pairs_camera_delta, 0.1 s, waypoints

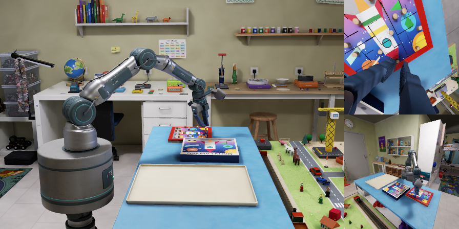R 193 55 2281, 23 88 41, 74 -43 52, 15. Base. Camera 1475, -1 -97 -24

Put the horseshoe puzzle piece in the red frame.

position x=-52 y=-53 z=-50 rotation rx=+0.0 ry=-0.5 rz=+0.3 grip=+38 | base forward=+0 left=-1 turn_left=+0.0
